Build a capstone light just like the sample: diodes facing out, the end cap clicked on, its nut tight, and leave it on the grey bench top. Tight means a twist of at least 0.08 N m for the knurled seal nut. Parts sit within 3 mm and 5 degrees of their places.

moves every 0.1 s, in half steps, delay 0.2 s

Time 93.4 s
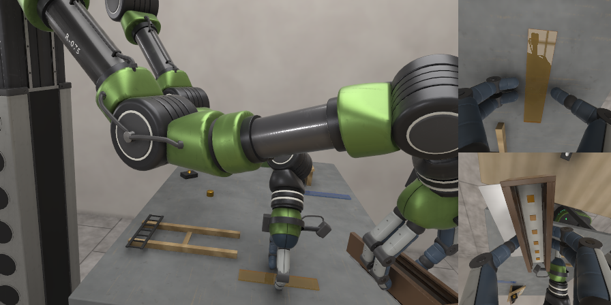C516 R556564346491597523403497475037t500474645i512529646m488528646e471528372 L527604393500600500489500401045t500532629i512469630m488469630e468533471

hold
hold
L496502505t500497501i500504500m500504500
Lt500496501i500505500m500505500
hold
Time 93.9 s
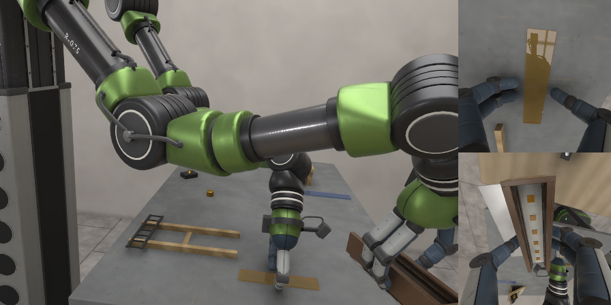C516 R556564346491597523403497475037t500474645i512529646m488528646e471528372 L527604393500600499489499401045t500531629i512469630m488469630e468533471

Lt500495500i500505500m500505500
L497502507t500495500i500505500m500505500
Li500505500m500505500
R497494503 Lt500496500i500505500m500505500
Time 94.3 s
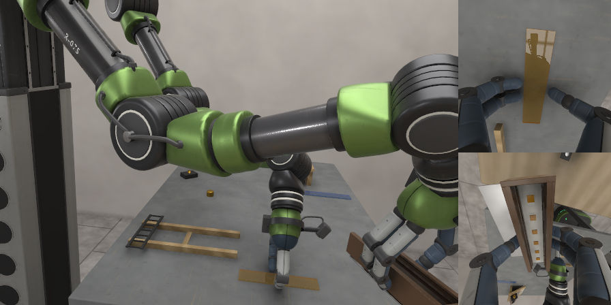C516 R556564346491597523403497475037t500474645i512529646m488528646e471528372 L527604393500600499489499401035t500527629i512475630m488475630e468533471

Lt500496500i500505500m500505500
Lt500496500i500505500m500505500
Lt500496501i500502500m500505500
Lt500496501i500499500m500499500
